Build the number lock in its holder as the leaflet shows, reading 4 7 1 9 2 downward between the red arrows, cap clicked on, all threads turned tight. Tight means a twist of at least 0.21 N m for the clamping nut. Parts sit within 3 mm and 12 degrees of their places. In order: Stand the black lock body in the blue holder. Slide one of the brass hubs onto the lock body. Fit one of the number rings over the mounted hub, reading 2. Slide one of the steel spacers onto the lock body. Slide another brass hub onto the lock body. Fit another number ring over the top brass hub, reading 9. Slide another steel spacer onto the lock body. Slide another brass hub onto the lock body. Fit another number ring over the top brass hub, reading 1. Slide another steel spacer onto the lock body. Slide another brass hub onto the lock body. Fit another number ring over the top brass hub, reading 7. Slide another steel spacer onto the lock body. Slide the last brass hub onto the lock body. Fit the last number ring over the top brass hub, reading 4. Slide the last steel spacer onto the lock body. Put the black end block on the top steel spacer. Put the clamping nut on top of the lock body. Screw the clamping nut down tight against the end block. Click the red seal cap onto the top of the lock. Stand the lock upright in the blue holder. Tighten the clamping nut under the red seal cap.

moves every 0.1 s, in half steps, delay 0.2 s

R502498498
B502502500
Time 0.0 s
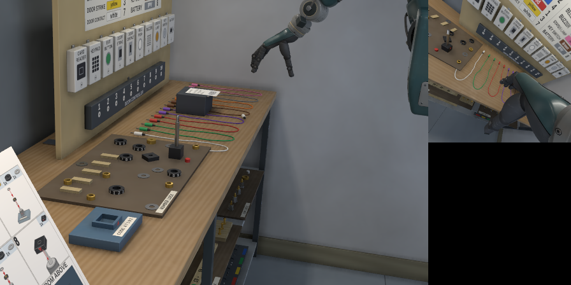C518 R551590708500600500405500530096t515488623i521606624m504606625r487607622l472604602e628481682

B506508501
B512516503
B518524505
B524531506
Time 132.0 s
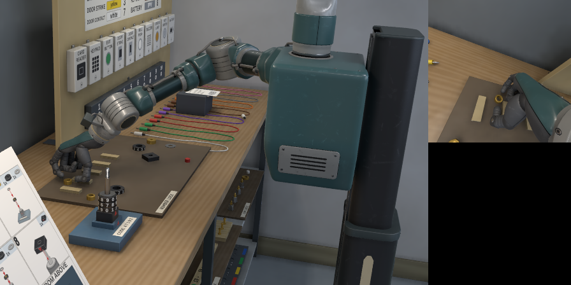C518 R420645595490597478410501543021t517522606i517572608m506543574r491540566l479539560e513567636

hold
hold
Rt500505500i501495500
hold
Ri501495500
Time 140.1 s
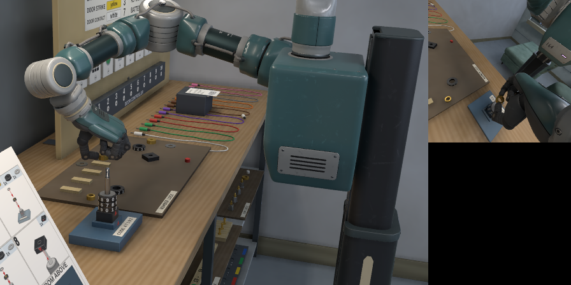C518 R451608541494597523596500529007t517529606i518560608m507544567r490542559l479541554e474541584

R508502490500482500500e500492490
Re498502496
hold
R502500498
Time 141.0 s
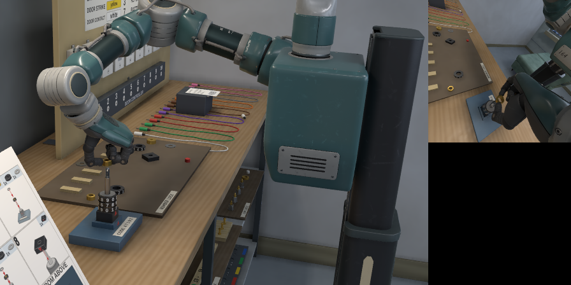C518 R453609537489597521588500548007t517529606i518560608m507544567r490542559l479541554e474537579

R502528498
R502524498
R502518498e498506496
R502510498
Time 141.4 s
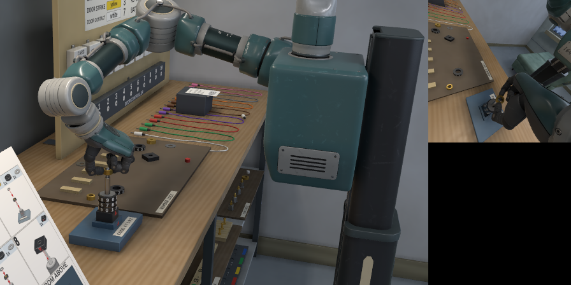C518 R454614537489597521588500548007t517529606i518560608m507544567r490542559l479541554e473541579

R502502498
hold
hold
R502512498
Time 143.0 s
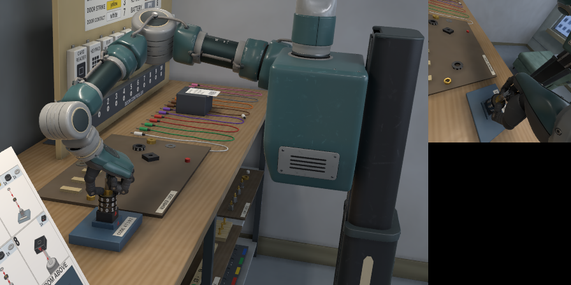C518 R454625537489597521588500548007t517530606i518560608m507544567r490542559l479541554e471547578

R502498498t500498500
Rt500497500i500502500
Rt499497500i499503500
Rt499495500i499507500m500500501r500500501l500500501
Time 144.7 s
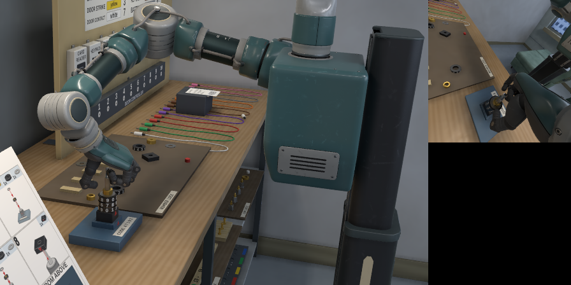C518 R454619537490597522590500543030t516516607i516578608m507543574r490541565l478539560e472544579

R500452510500538500500
R501466522500540500500e513484532
R503478532500538498500e515490540
R503492544500538500500e518498553
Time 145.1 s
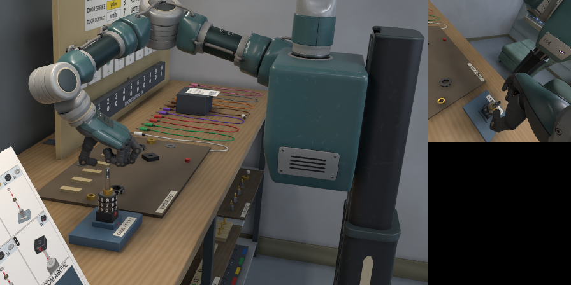C518 R454608539495597524598500518030t516516607i516578608m507543574r490540566l478539560e474540583

R502502552500538500500e520504557
R502506558500538500500e524504559
R502506558500538500500e526508559
R502506558500540500500e528510559
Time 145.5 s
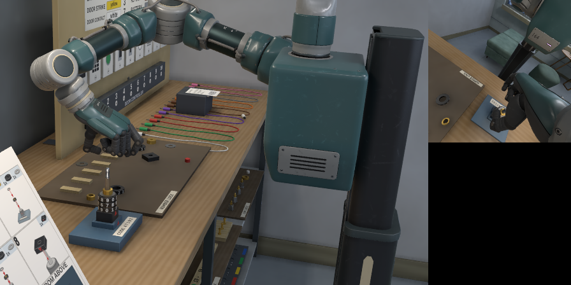C518 R455607549502597524600500490030t516516607i516578608m507543574r490540566l478539560e478538593

R502508558500540500500e530510557
R502508558498538500500e532510555
R502508558498538500500e534510553
R502508558500538500500e534508549
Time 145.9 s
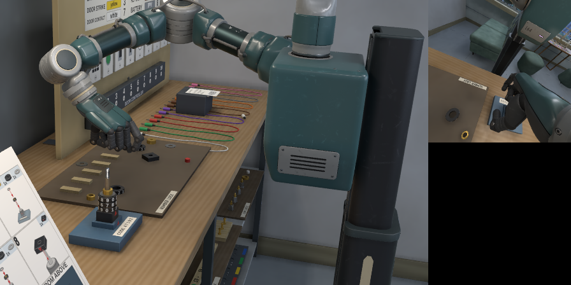C518 R455609562509597523593500463030t516516607i516578608m507543574r490540566l478539560e484539606

R502506558500538500500e537508547
R502506558500538500500e537510545
R502508558500538500500e539512543
R502508558500538500500e539512541
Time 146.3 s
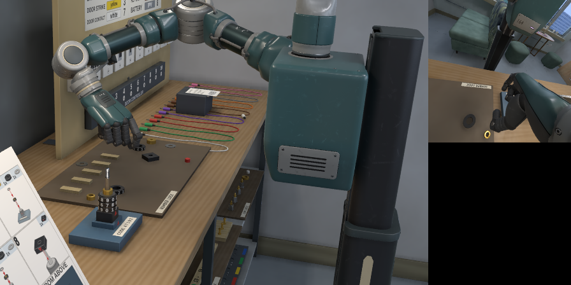C518 R456611574515597519579500439030t516516607i516578608m507543574r490540566l478539560e492541616

R502506558500538500500e541512539
R502506560500538500500e543510537
R502508560500538500500
R502508558500538500500
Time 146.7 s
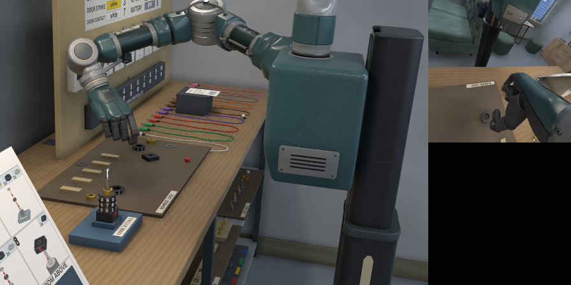C518 R456613587519597514559500420030t516516607i516578608m507543574r490540566l478539560e500543625

R502510558500538500500e541528533
R502510558500538500500
R504512558500538500500
R502512558500538500500
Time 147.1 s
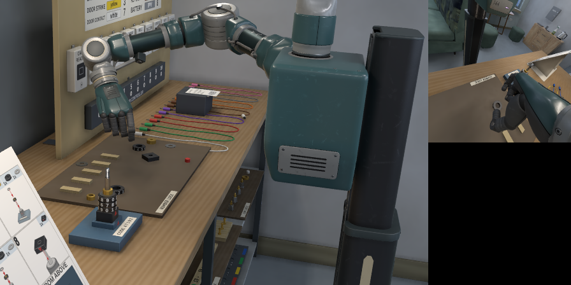C518 R457615599523597508535500406030t516516607i516578608m507543574r490540566l478539560e509546633

R502512558500538500500
R502512558500540500500
R504514556500540500500
R502514556500538502500
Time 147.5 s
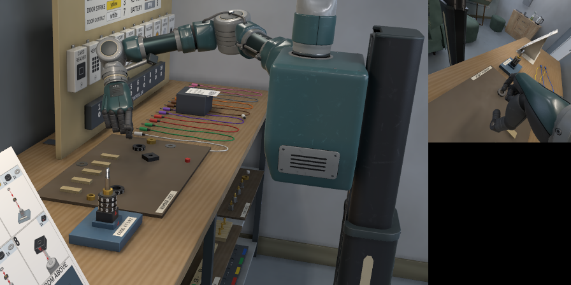C518 R457618612524597502508500400030t516516607i516578608m507543574r490540566l478539560e517550638

R502516556500538502500
R502516556500538500500
R504518556500538500500
R502518556500538500500
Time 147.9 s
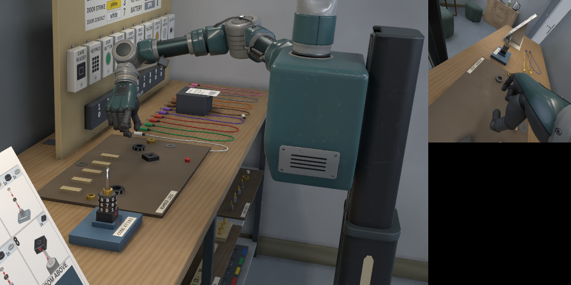C518 R458621623524597495480500402030t516516607i516578608m507543574r490540566l478539560e525553641

R504520556500538500500
R504522554500538500500
R504522554500538502500
R502522554500538502500
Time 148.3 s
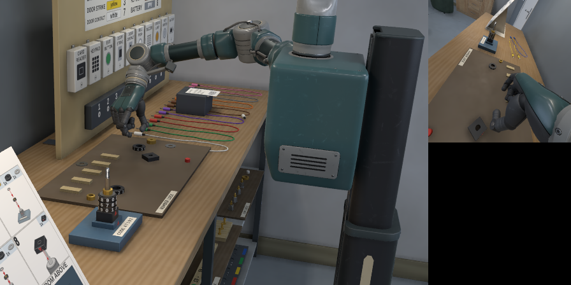C518 R458626635522597489454500411030t516516607i516578608m507543574r490540566l478539560e530556643

R502522554500538500500
R504524552500538500500
R504524552500538500500
R504524554500540500500
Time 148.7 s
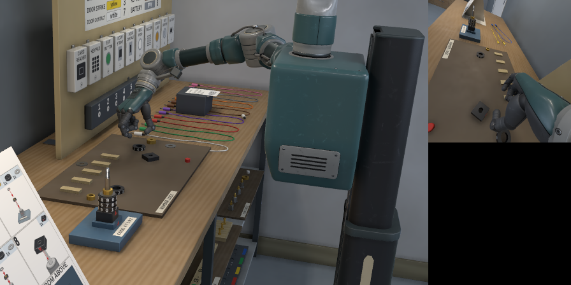C518 R458632648517597482429500430030t516516607i516578608m507543574r490540566l478539560e536560645

R504522554500540500500
R504522554500538502500
R504522552502536502500
R505520546502534500500
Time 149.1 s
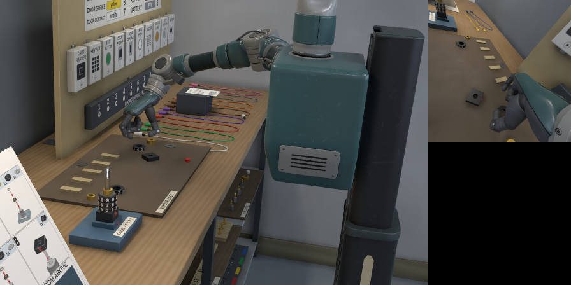C518 R459636658513597479414500450030t516516607i516578608m507543574r490540566l478539560e538562645

R503516536500528500500
R501508518500516500500
hold
R502498496
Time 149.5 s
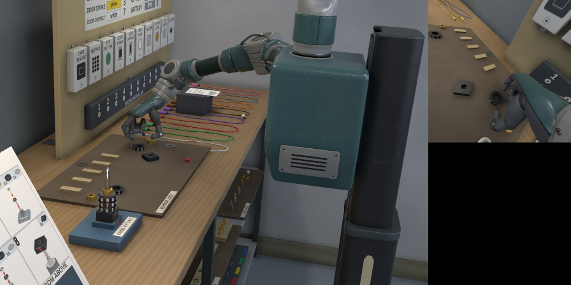C518 R459641667508597476405500470030t516516607i516578608m507543574r490540566l478539560e540564645

hold
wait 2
R496504490
R493512482
R489520480e492522496
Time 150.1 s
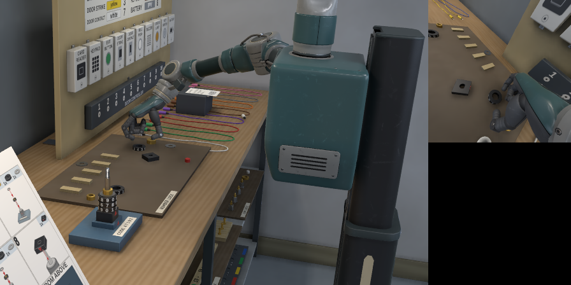C518 R459641667507597477405500470030t516516607i516578608m507543574r490540566l478539560e540564645

R493524484e494528496
R498522490e488522498
R500514494
R500506496
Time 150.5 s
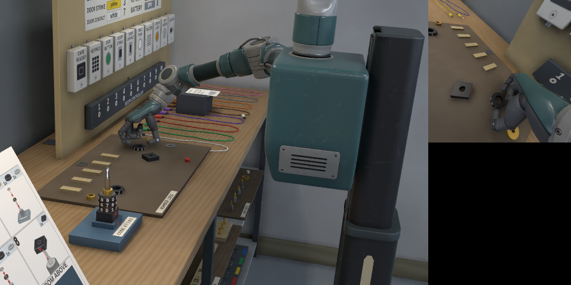C518 R457645664508597477405500470030t516516607i516578608m507543574r490540566l478539560e539567645

hold
hold
Rt501505500i501495500
Rt501511500i501490500
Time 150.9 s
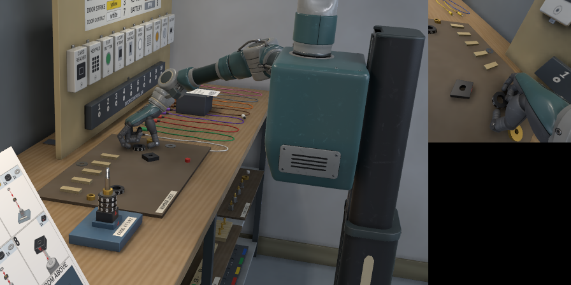C518 R456646664507597477404500470030t516516607i516578608m507543574r490540566l478539560e539568645

R502502496t501512500i501488500
Rt501510500i501488500
Rt500498499i501499498
Rt500500498i501497497m500500498r500500498l501500498
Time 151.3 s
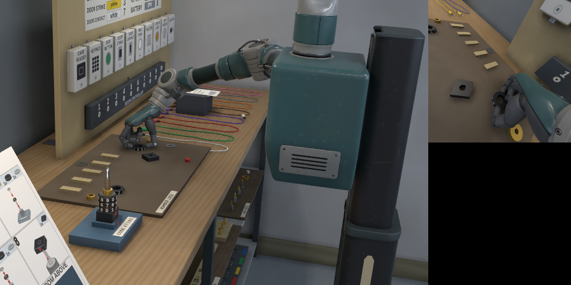C518 R457647664508597477404500470020t517522607i517570609m507543574r490540566l478539560e539568645

Rt500504498i501495496m500500497r500500497
Rm500500497r500500497l501500497
R502492496t500506499i501493498m500500497r500500497
R502480496m500500497r500500497l501500497
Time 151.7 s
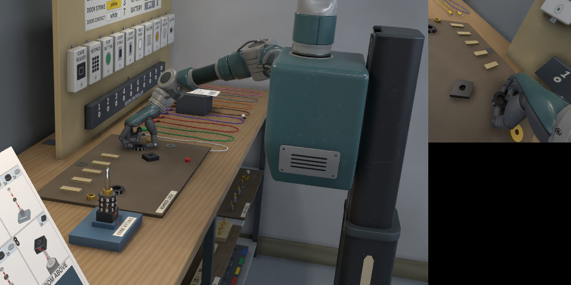C518 R456647664508597477405500470020t517522606i517570607m507543571r490540563l479539557e539568645

R502462488t500505499i501494499m500500497r500500497
R503444472500502502500t500502499i501496499m500500497r500500497l500500498
R500434446498506502500m500500497r500501498l500501498
R501438418498508500500i500496499m500501498l500501499
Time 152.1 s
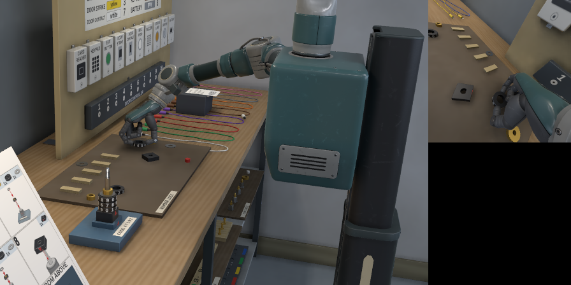C518 R456642663507597477404500470020t517522607i517570608m507543568r490540560l480539555e541566645

R499444400498508500500r499502499
R499446396498510500500t500503499i501495499l500501499
R499446396498510500500i501494498m500500499r500501499
R501448396498510500500t500504499i501493498m500500498r500501498l500501499
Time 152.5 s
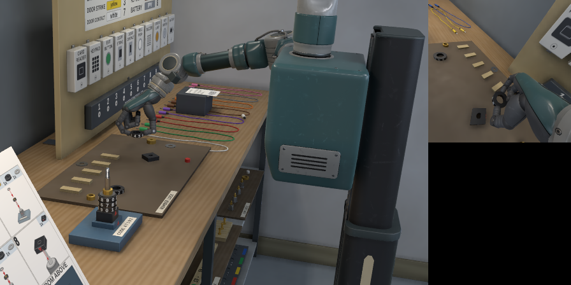C518 R456630646506597477403500476020t517522607i517570608m507544565r490541558l479540553e551562647

R501454394498510500500t500505498i501493497l500501499
R501458392498510500500l500501499
R500462390498508500500m500501499
R500466388498508498500r500501499l500500499
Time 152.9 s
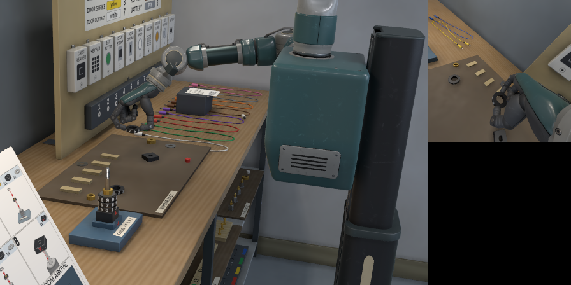C518 R455619623503597477401500485020t517522607i517570608m507544564r490542557l478542552e558560647

R500472386498508498500
R500474386498510498500
R502478386498510498500
R502482386498510498500
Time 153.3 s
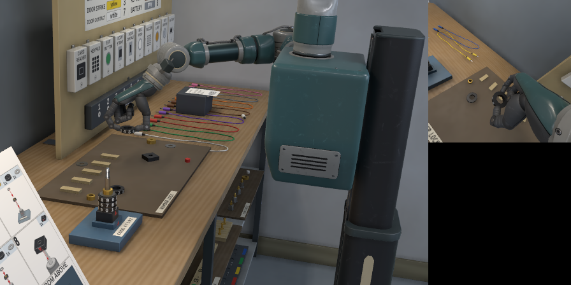C518 R455614603502597477400500490021t517522607i517570608m507545563r490543556l478542551e555559647

R502486386498510500500
R500486386498510500500e424468488
R500486388500510498500e409462481
R500482388500510498500e401470473
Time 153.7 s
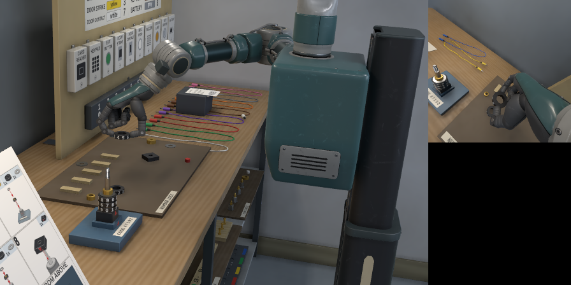C518 R454610577500597476400500499021t517522607i517570608m507545563r490543556l478542551e540557645

R502488388500510498500e395482463
R501490392500508498500e397482459
R501496400500508498500e400488449
R501504408500508498500e406496445
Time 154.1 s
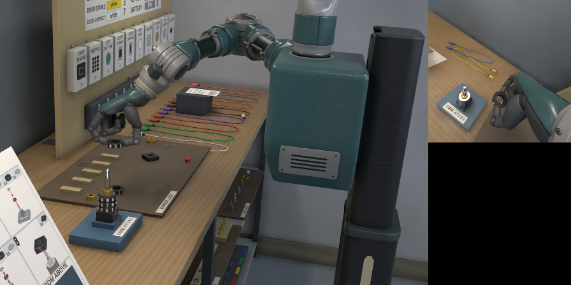C518 R453607557498597476400500505021t517522607i517570608m507545563r490543556l478542551e523552641

R502510422500508500500t500504498i501494498e422500447
R502510442t499502499i500496499
R501508464500502500500t499501499m500499502r500499502l501499501
R501504484m500499503l501499502
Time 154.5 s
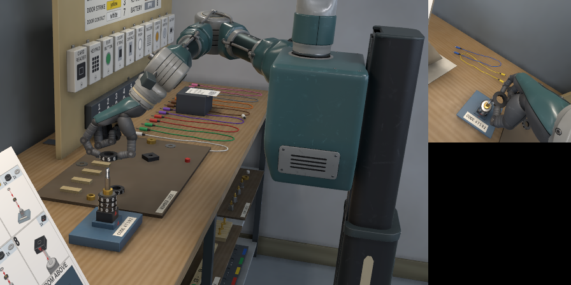C518 R453607540497597476401500511021t517522607i517570608m507545563r490543556l478542551e503550629

Rr500499502l501499502
R502500498m500500502r500499502
hold
R502506498
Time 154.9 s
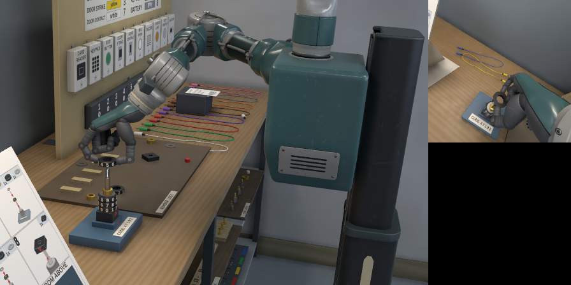C518 R453608537497597476401500511020t517522607i517570608m507544566r490542558l479541553e499551626

R502520498
R502538498
R502552498
R502554498e496528498
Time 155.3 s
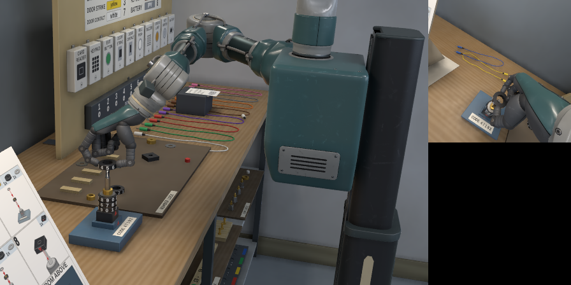C518 R453611537497597476401500511021t517522606i517570608m507544566r490541559l479540553e499552626

R502542498
R502528498
R502518498
R502512498
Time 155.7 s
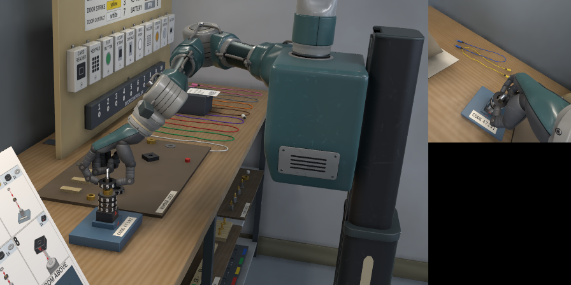C518 R453621537497597476401500511021t517522606i517570608m507544567r490541559l479540553e498558625

hold
hold
hold
R500502498502494500500
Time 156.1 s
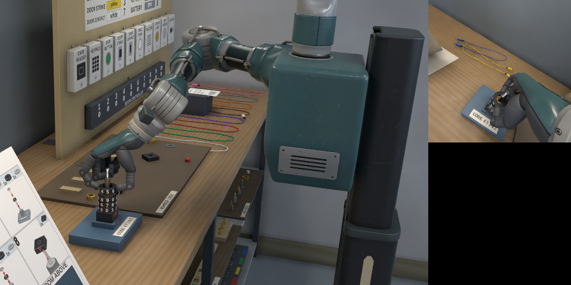C518 R453623537497597476401500511021t517522606i517570608m507544567r490541559l479540553e497560625

R500504498502490500500
R500506498500490500500
R502506498
R502506498500496500500
hold
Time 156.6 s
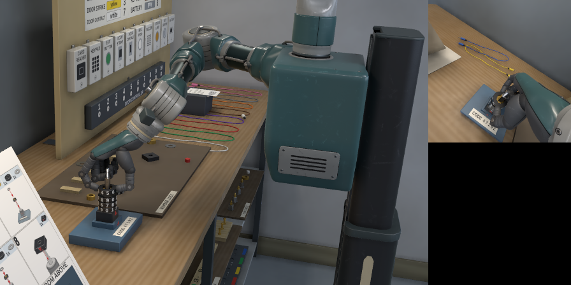C518 R453624537499597476400500506021t517522606i517570608m507544567r490541559l479540553e498560626

hold
hold
hold
hold
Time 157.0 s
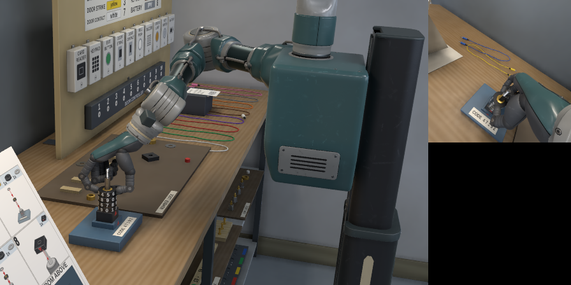C518 R453625537499597476400500504021t517522606i517570608m507544567r490541559l479540553e499560626

Ri501497499l500500501
R502498498t500501500i500499500
Rt500499500i500501500l500500499
Rl500500499
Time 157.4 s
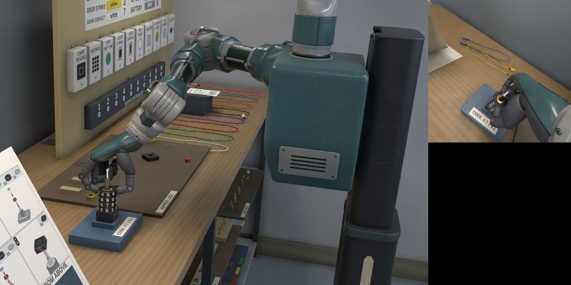C518 R453625537499597476400500504021t517522606i517570608m507544567r490541559l479540553e499560626

Rt500498500i500501500
Rt499497500i499502500
Rt498496500i499504499
Rt500498500m500500502r500500501l500500501
Rm500499504r500499503
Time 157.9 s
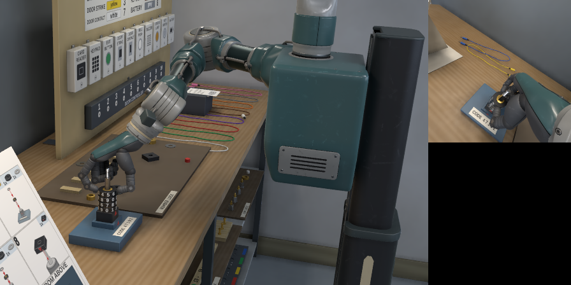C518 R453625537499597476400500504024t516519607i516572608m507544567r490541559l478540553e499560626

R502498498m500499505r500498503l500500502
R502494498m500500505r500498503l501498503
R502478498500504500500r500500502l501498503
R502458498500510500500r500500502l501499503
